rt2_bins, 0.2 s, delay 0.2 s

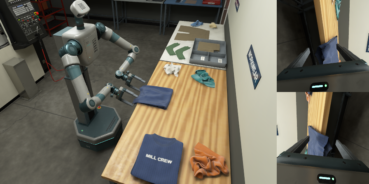R 542 -104 820, 93 1 -37, -37 0 -93, 119. L 538 125 819, 93 1 -37, 37 1 93, 120. Base. Camera 1012 -1257 1941, -27 73 -63, 94 33 -2

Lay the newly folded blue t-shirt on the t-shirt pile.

0 138 128 127 128 128 128 18 138 128 128 128 128 128 15 128 128 128
